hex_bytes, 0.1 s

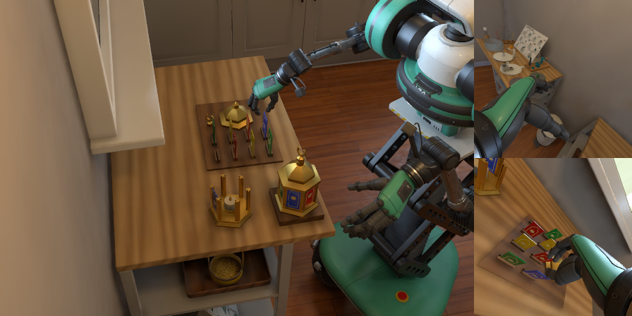R 80 1152 1417, -4 98 19, -99 -1 -17, 19, tips 15 30 124, 24 64 125, 6 64 125, -10 40 66, -21 39 60. L 241 906 784, -79 58 19, 25 3 97, 96, tips 15 12 123, 21 -106 124, 4 -106 125, -13 -107 122, -28 -104 102. Base. Camera 1298, 0 70 72, 100 1 0

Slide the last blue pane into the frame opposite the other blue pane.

7C67CE83D813806816CE5800800800800800800800800800800800800800800800800800800800800800000800800800800800800800800800800800800800800800800800800
